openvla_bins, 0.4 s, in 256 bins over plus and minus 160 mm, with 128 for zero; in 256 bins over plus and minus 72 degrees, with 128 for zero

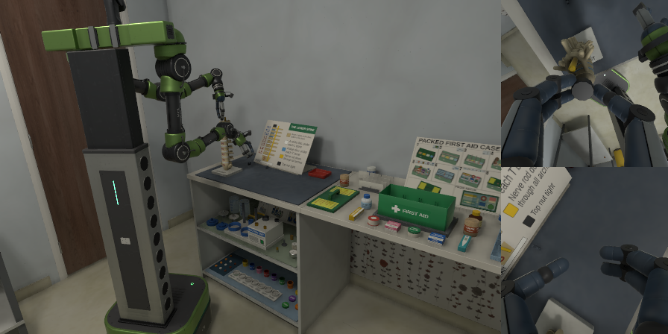R 14 -73 1935, 63 73 26, -15 44 -88, 36, tips 0 -27 129, 12 26 130, -12 27 131. L -171 -303 1997, 6 95 32, 29 29 -91, 22, tips 0 19 145, 12 -19 147, -12 -19 146. Base. Camera 1507, -6 -95 -32

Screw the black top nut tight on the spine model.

128 128 128 128 128 128 74 128 128 128 128 128 128 128 128 128 128 128 128 126 100 119 54 128 137 130 128 120 130 128 120 129 128 128 128
